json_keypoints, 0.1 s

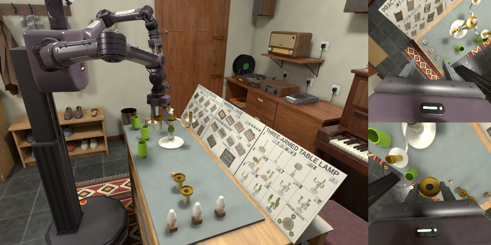R 498 -143 264, 0 0 -100, 83 -56 0, 54. L 530 363 490, 18 -11 -98, -53 -85 0, 70. Base. Camera 450 -1202 714, 15 90 -41, 99 -16 1
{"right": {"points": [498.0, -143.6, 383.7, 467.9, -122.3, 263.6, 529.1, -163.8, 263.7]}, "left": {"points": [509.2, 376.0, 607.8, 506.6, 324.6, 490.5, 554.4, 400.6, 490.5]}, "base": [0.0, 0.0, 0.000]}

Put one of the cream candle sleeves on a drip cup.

{"right": {"points": [485.9, -100.9, 412.5, 459.3, -82.4, 292.6, 512.6, -118.4, 292.5]}, "left": {"points": [509.0, 375.8, 607.9, 506.4, 324.4, 490.5, 554.3, 400.4, 490.6]}}
